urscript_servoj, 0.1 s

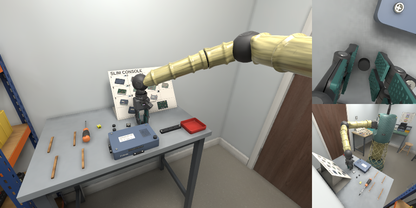R joints 95 49 64 84 96 68 -122, 829 -382 18, 0 0 -100, 42 91 0, 31. Torso joints 666. Base. Camera 329 110 472, 57 -70 -44, -77 -63 1
servoj([1.6498, 0.8552, 1.1171, 1.4616, 1.6704, 1.1912, -2.1297])
rq_move(185)
set_torso([0.666])
set_base([0.000, 0.000, 0.0000])

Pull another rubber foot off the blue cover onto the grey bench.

servoj([1.6812, 0.8641, 1.1193, 1.4803, 1.6797, 1.2196, -2.1245])
set_base([0.000, 0.000, -0.0001])
